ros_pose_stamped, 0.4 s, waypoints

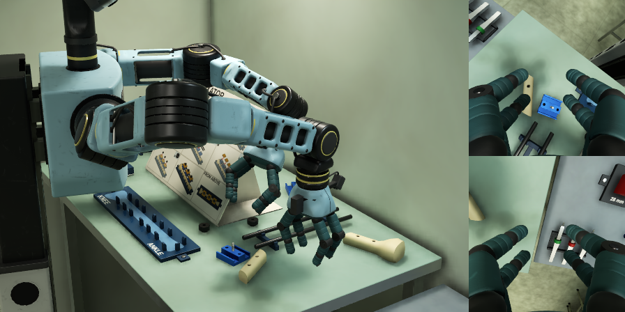R 423 -363 141, 0 0 -100, 52 -85 0, 44, tips 19 -30 131, 19 30 131, -19 30 131, -19 -30 131. L 353 -174 165, -52 -37 -77, -75 63 21, 44, tips 19 30 131, 19 -30 131, -19 -30 131, -19 30 131. Base. Camera -15 -1448 795, 24 90 -37, 96 -26 0
right_pose: {position: {x: 0.4232, y: -0.3628, z: 0.1414}, orientation: {x: -0.963, y: -0.270, z: -0.002, w: 0.001}}
right_gripper: {position: 0.0441}
right_thumb: {thumb_x: 0.0186, thumb_y: -0.0301, thumb_z: 0.1311}
right_index: {index_x: 0.0186, index_y: 0.0302, index_z: 0.1313}
right_middle: {middle_x: -0.0186, middle_y: 0.0302, middle_z: 0.1313}
right_ring: {ring_x: -0.0186, ring_y: -0.0302, ring_z: 0.1313}
left_pose: {position: {x: 0.3527, y: -0.1737, z: 0.1654}, orientation: {x: 0.429, y: -0.837, z: 0.046, w: 0.337}}
left_gripper: {position: 0.0440}
left_thumb: {thumb_x: 0.0186, thumb_y: 0.0304, thumb_z: 0.1312}
left_index: {index_x: 0.0186, index_y: -0.0298, index_z: 0.1312}
left_middle: {middle_x: -0.0186, middle_y: -0.0299, middle_z: 0.1312}
left_ring: {ring_x: -0.0186, ring_y: 0.0299, ring_z: 0.1312}
base: {forward: 0.0000, left: 0.0000, turn_left: 0.000}

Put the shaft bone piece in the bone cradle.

right_pose: {position: {x: 0.4217, y: -0.3598, z: 0.1431}, orientation: {x: -0.962, y: -0.273, z: -0.005, w: 0.000}}
right_gripper: {position: 0.0438}
right_thumb: {thumb_x: 0.0186, thumb_y: -0.0296, thumb_z: 0.1303}
right_index: {index_x: 0.0186, index_y: 0.0301, index_z: 0.1314}
right_middle: {middle_x: -0.0186, middle_y: 0.0301, middle_z: 0.1314}
right_ring: {ring_x: -0.0186, ring_y: -0.0301, ring_z: 0.1314}
left_pose: {position: {x: 0.3512, y: -0.1707, z: 0.1665}, orientation: {x: 0.432, y: -0.836, z: 0.047, w: 0.335}}
left_gripper: {position: 0.0441}
left_thumb: {thumb_x: 0.0186, thumb_y: 0.0308, thumb_z: 0.1304}
left_index: {index_x: 0.0186, index_y: -0.0298, index_z: 0.1313}
left_middle: {middle_x: -0.0186, middle_y: -0.0298, middle_z: 0.1313}
left_ring: {ring_x: -0.0186, ring_y: 0.0298, ring_z: 0.1313}
base: {forward: 0.0127, left: -0.0164, turn_left: -0.032}
